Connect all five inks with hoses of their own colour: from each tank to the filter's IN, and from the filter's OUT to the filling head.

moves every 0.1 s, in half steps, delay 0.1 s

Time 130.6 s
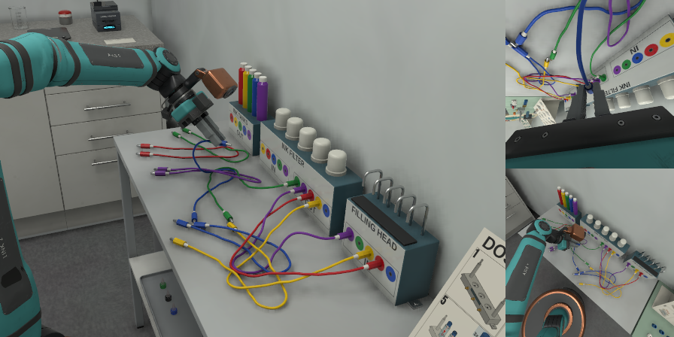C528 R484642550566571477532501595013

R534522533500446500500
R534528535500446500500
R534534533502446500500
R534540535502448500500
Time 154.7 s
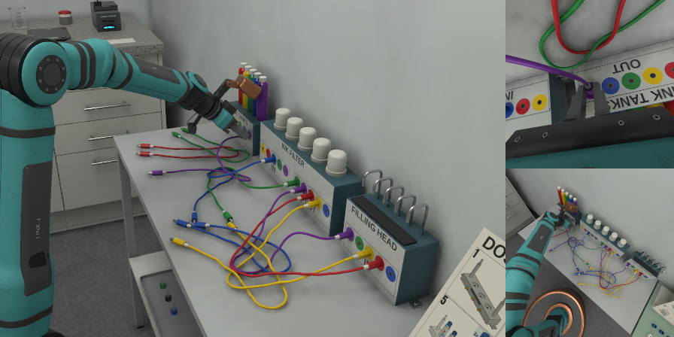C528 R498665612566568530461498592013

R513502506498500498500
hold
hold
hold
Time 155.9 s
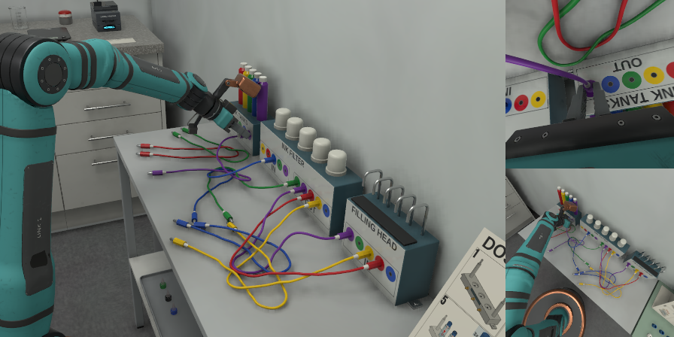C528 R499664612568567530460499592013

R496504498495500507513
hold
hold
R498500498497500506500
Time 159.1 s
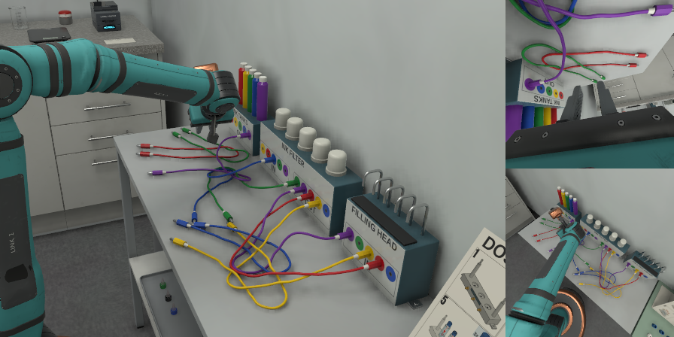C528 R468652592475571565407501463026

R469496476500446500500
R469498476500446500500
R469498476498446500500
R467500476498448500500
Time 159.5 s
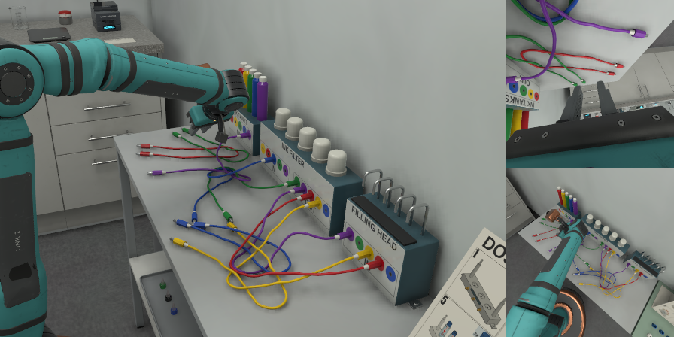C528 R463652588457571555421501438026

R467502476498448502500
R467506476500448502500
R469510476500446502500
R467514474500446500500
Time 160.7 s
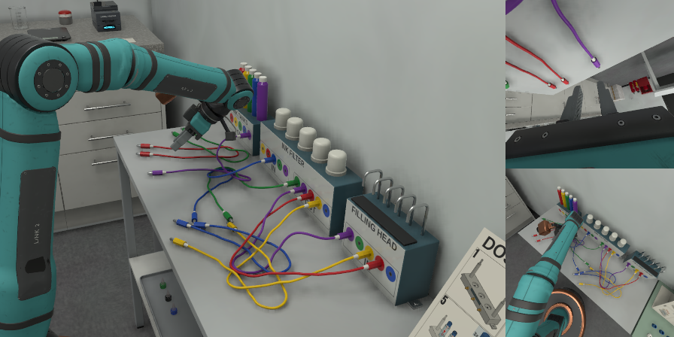C528 R449659578431572505493500400026

R484508486500474500500
R489504491500484500500
hold
hold
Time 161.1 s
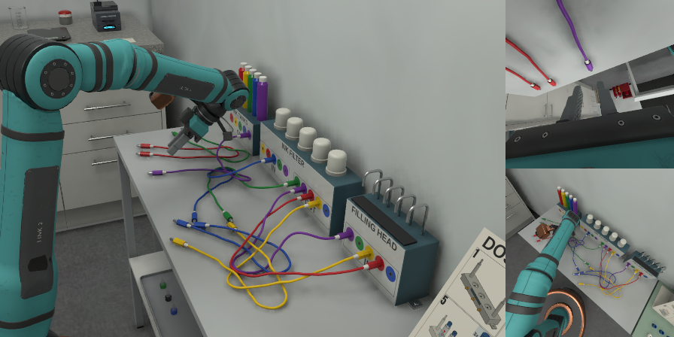C528 R446661576431572493510500400026

hold
R498496498
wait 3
R488510496500498502500
R476526495
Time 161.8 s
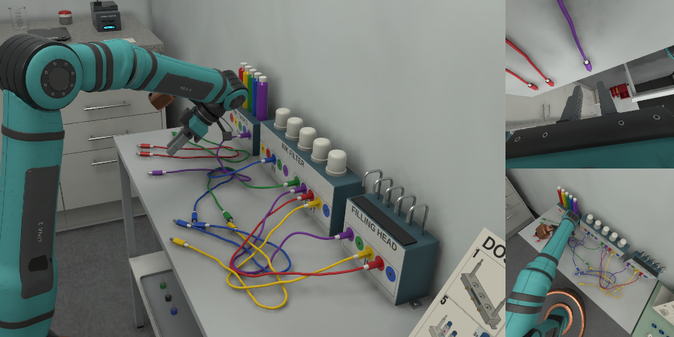C528 R446661576431572492511500401026

R461548493499496504500
R453564492499494504500
R457564492
R469556494499496504500
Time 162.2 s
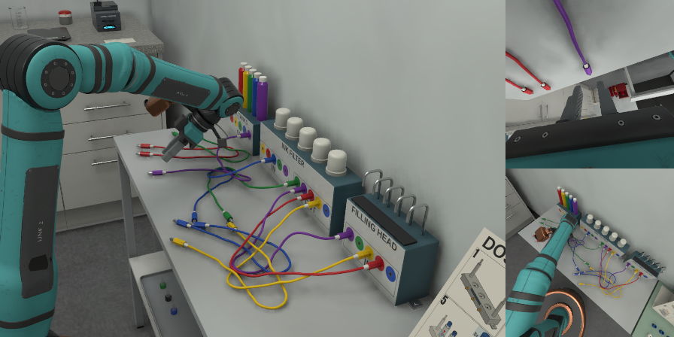C528 R442667575430571491513500401026

R480542495500498502500
R489534494
R494524497
R496516498
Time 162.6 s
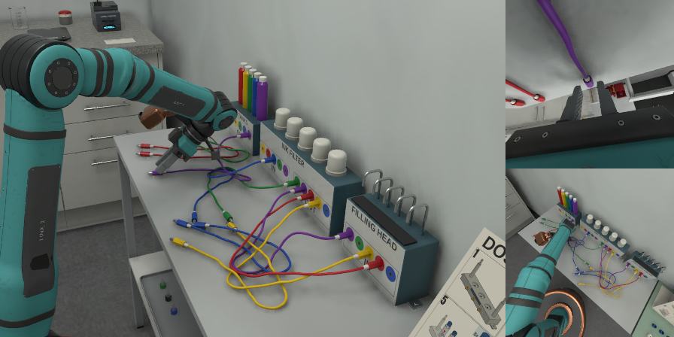C528 R438676575429570489515500401026

R498508498
hold
hold
R500498498500500500474
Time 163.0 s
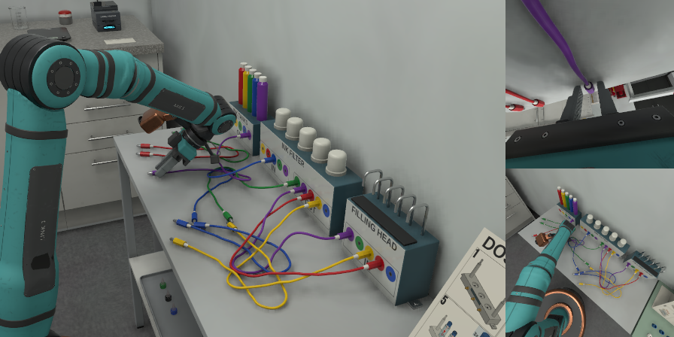C528 R437678575429570489515500401026

hold
hold
hold
hold
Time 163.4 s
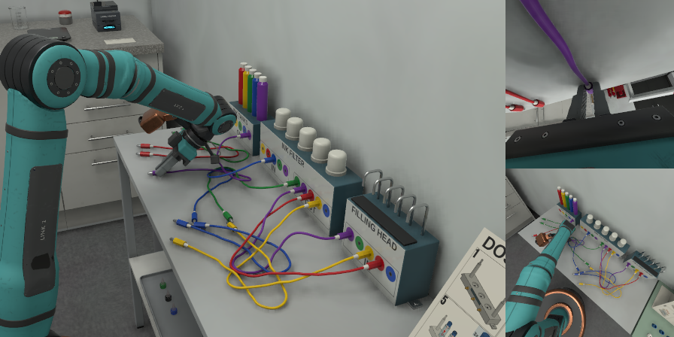C528 R437678575429570489515500401013

hold
R509456493500512500500
R519416490500524500500
R530392484500538500500
R535394482502546498500
R539404481502552500500
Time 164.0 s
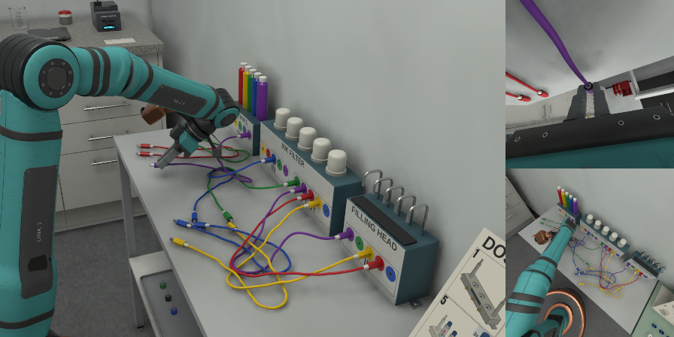C528 R440669574429570496505499400013

R541410481502552500500
R543414481500554500500
R543416481500552500500
R541418481500554498500
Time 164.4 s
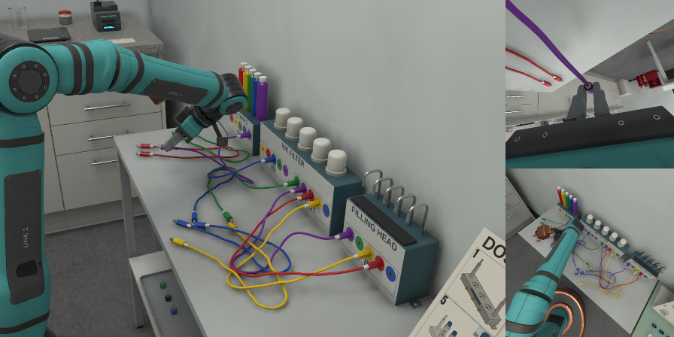C528 R446655571430570516478500402013

R541424481500554498500
R541436479500554498500
R543450481500552500500
R543468481502552500500
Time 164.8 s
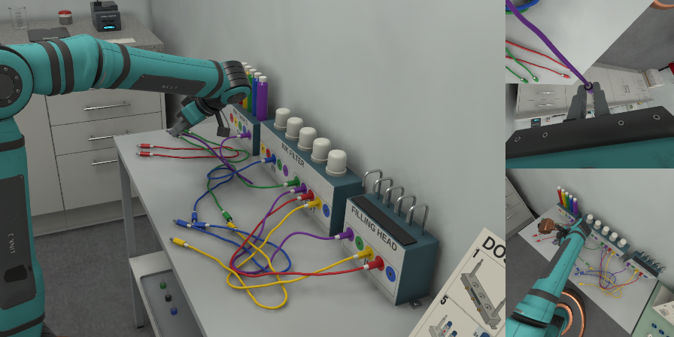C528 R453644569438570534451500413013

R543480481502552500500
R541490479500554498500
R541494479500554498500
R541498479500554498500
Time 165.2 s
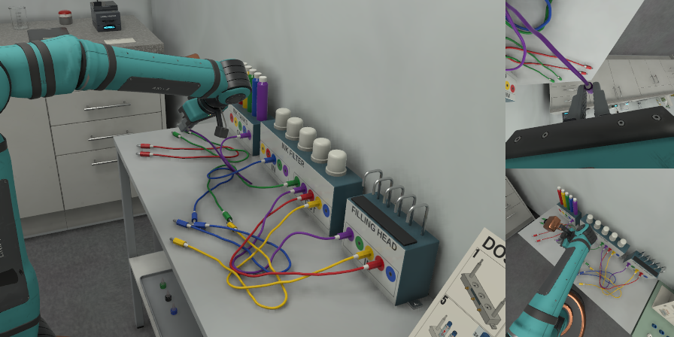C528 R459640566449570551429500429013

R543498481500554498500
R543498481500554498500
R541498481500554498500
R541496481500554498500
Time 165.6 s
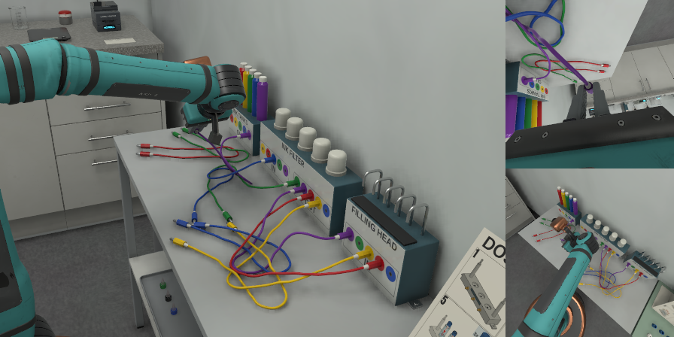C528 R466640563466570563412499452013

R541498481500552500500
R543496481500552500500
R543498481500552500500
R543498481500554498500
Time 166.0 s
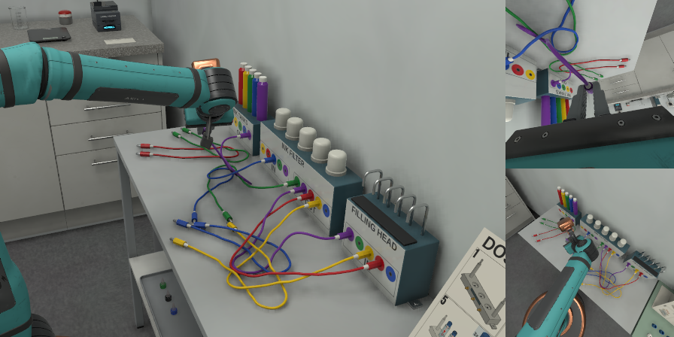C528 R473640561484570570402499479013

R541496481500554498500
R541498481500554498500
R541498481498554498500
R541496481500554498500
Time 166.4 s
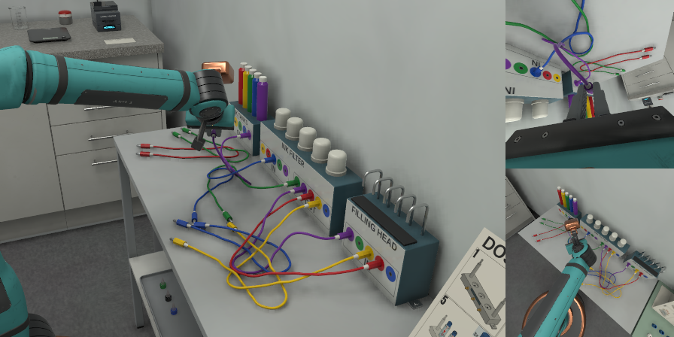C528 R479640558505570571400499507013

R541500481500554498500
R543504481500554498500
R541512481500552498500
R541518483500552500500
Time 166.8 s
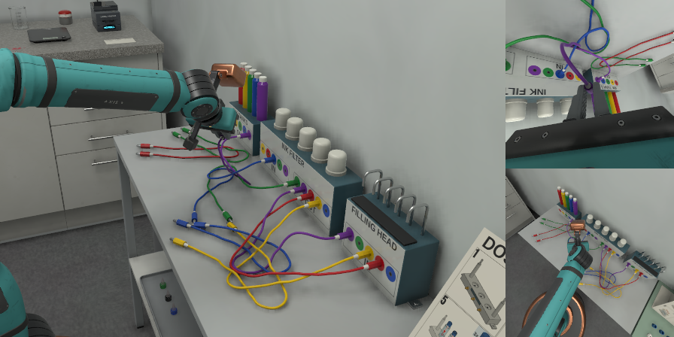C528 R486640555525570567406500535013

R541526481500552500500
R543532481500554500500
R541536481498554498500
R541536483500554498500
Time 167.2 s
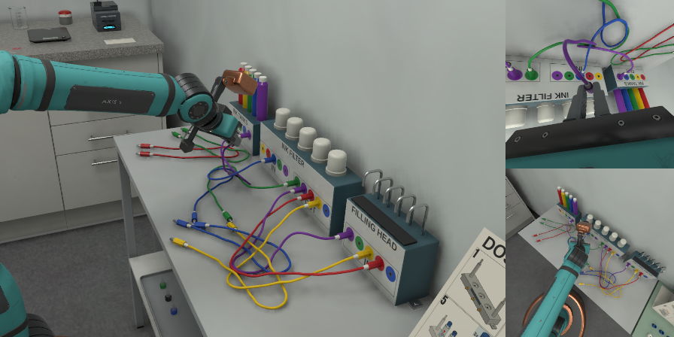C528 R493644553542571557420499560013

R542536483500554498500
R546538484500554500500
R552542487500552500500
R561546496500544500500
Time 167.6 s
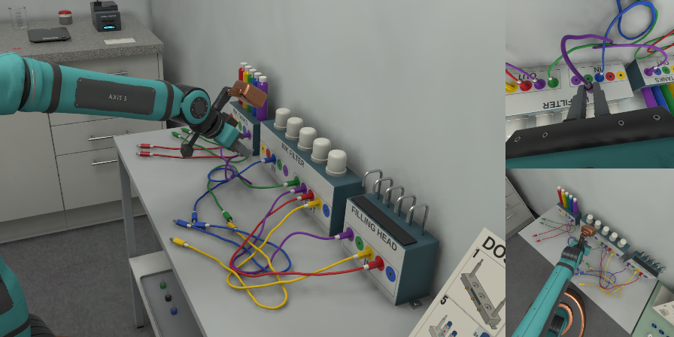C528 R499650550556571543440500580013

R568546505500536498500
R567542513500524498500
R557532513
R537518511
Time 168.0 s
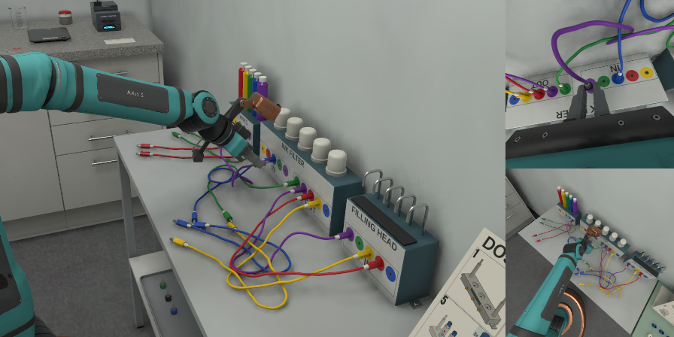C528 R509658550564571530458500591013

hold
R506502501500502500500
hold
hold
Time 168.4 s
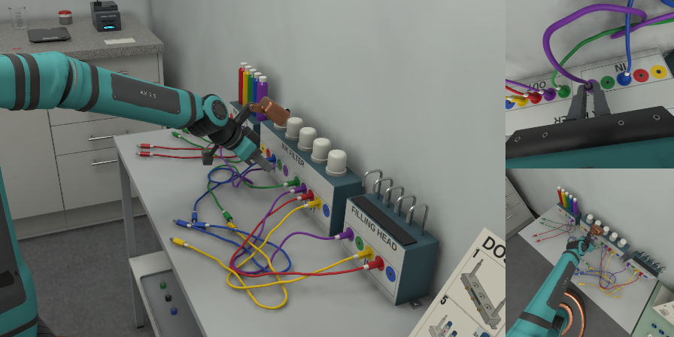C528 R514660552565570528460500592013

hold
R504512501504500501500
R510524503508500503500
R515528506511500506500
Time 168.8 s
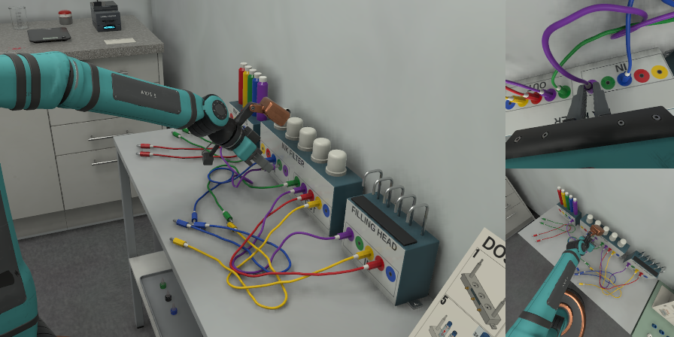C528 R514661552565570528461500592013

R519522509513500506500
R521510509513500506500
R521502509514500504500
R523498509510500503500
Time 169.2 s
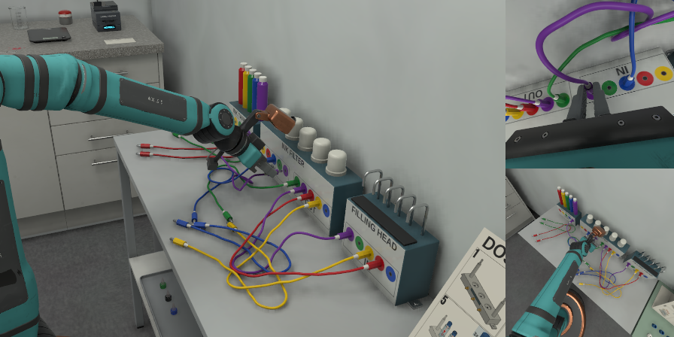C528 R517665553563571533461493592013

R523498509
R525498509502500498500
R525500511499500494500
R527500512495500491500
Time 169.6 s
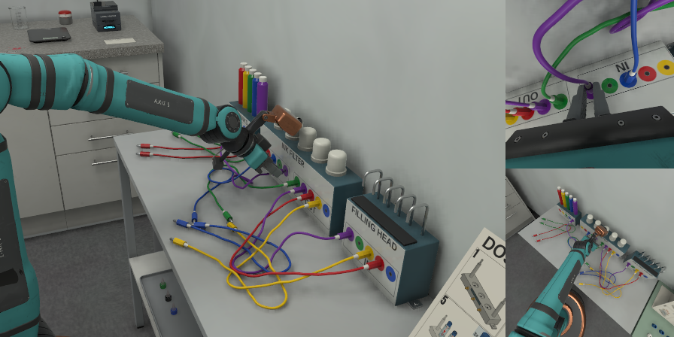C528 R520665554562571535461489591013

R525500511493500491500
R525500511491500489500
R525500511491500489500
R525500509491498489500
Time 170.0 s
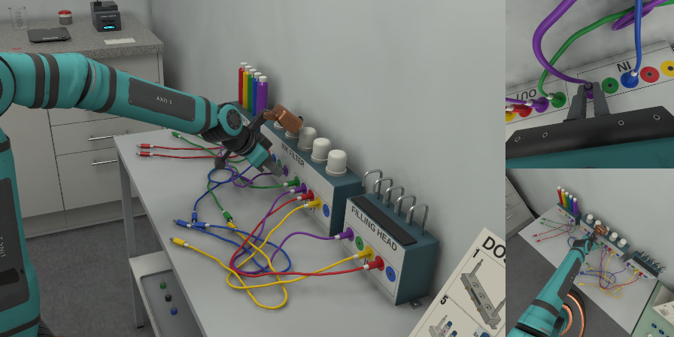C528 R521665555563571532461493592013

R521500509493498491500
hold
hold
hold
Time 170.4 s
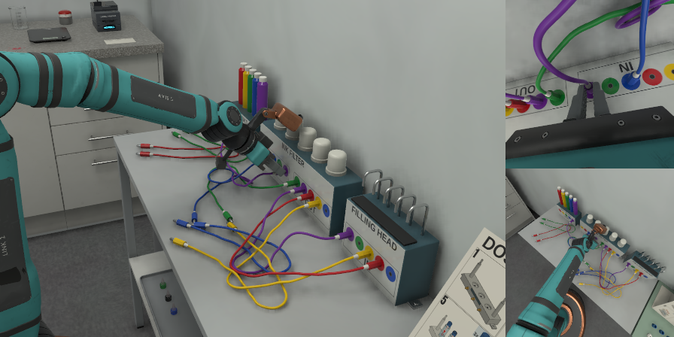C528 R522665555565570529460499592013

R519500507501500494500
hold
hold
hold
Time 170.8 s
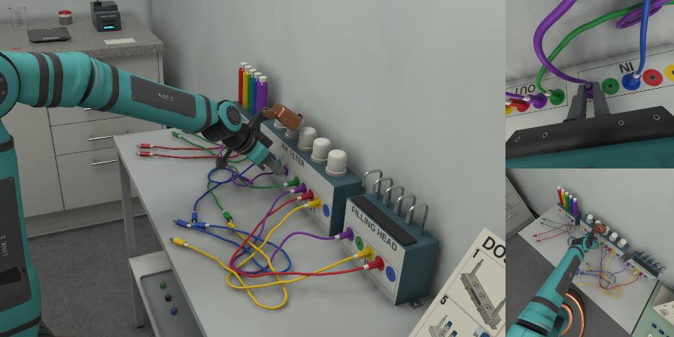C528 R522665555565570528460500592012

R508500503501500496500
R498498498500500500500
R496498498
hold
hold
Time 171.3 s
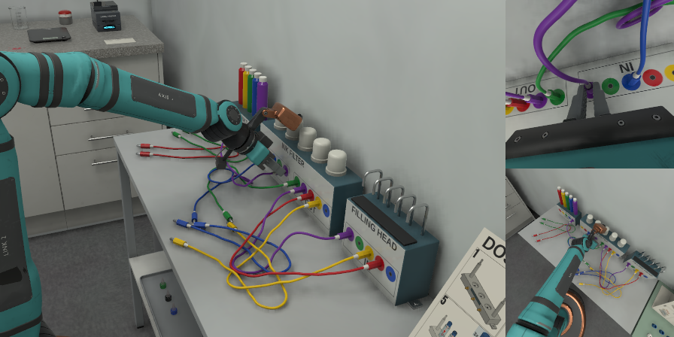C528 R522665555565570528460500592012

hold
hold
R498498498500500500513
hold
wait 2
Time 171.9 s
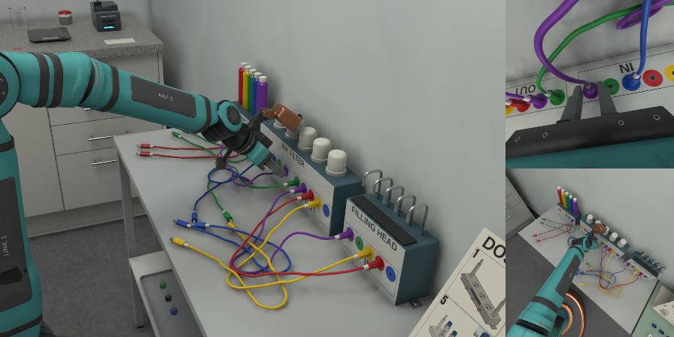C528 R522665555565570528460500592025

R489476493500504500500
R470440484500512500500
R455420474500522500500
R448428467500536500500
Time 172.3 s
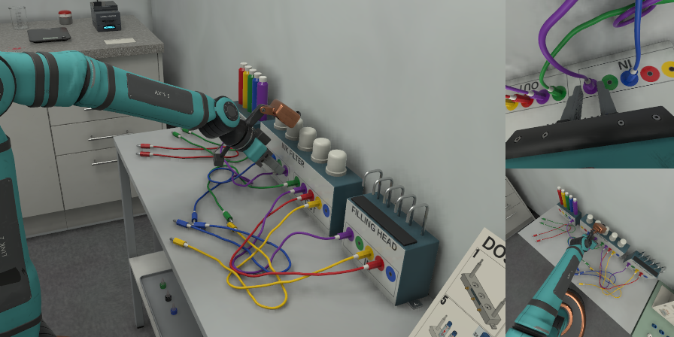C528 R520661554566571526463500593025

R450452465500546500503
R456474466500552500500
R458482468500554500500
R458488468500554500500
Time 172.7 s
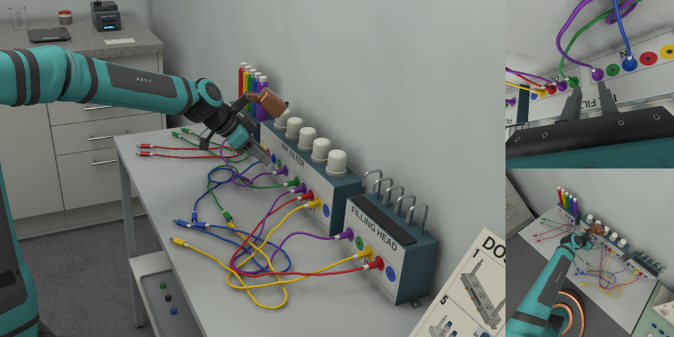C528 R512654549570571511485500599028

R458490466498554500500
R458494466498554502500
R458496466498554502500
R458498468500554502500
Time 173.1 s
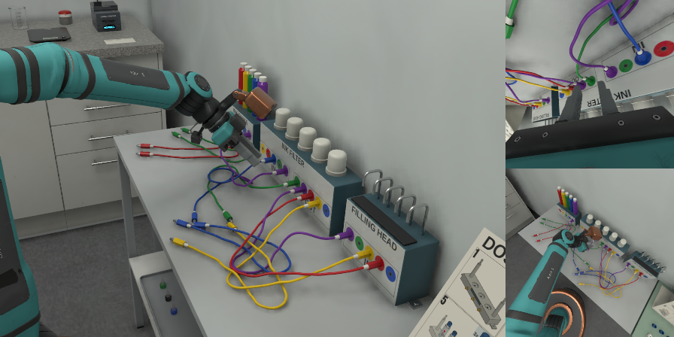C528 R506652545570571490514500599028

R458498468500554502500
R458498468500554500500
R458502466500554502500
R458510466500554502500
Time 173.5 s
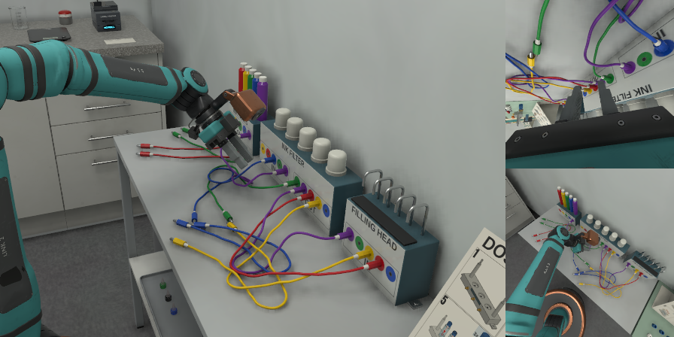C528 R500652540564571471541499591028

R458516466500554502500
R458522466500554502500
R458526466500554502500
R458528466500554502500
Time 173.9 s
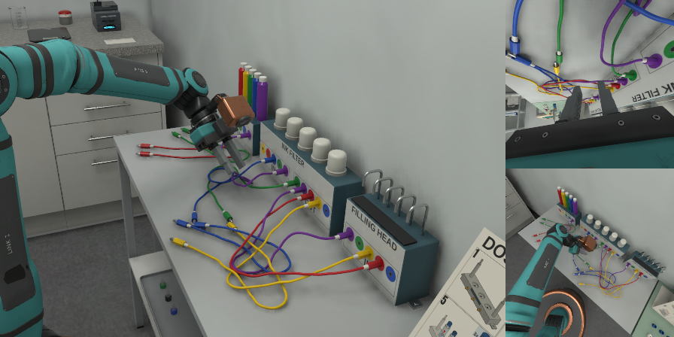C528 R493655535553572455565499576028

R460528469500552502500
R463526471500548502500
R469522476500540502500
R474518481500532502500
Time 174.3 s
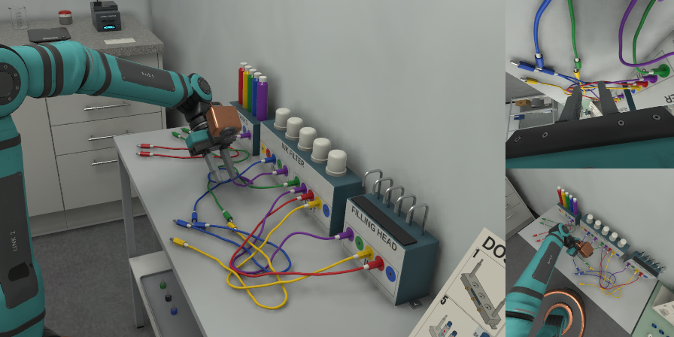C528 R487659530539572442583500556028

R482512486500522500500
hold
hold
hold
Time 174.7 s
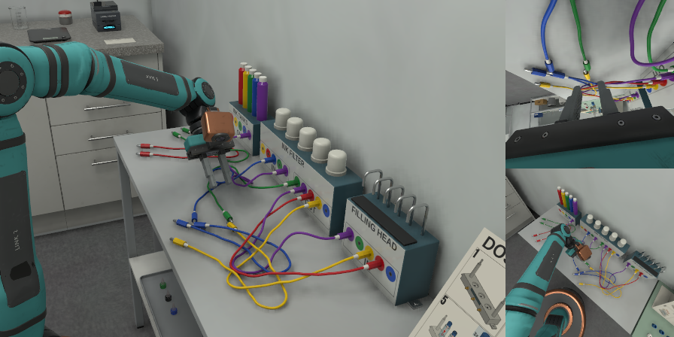C528 R485661529532572438589500545028

hold
R504510488
R509526479
R517548464498502500500
R520564456
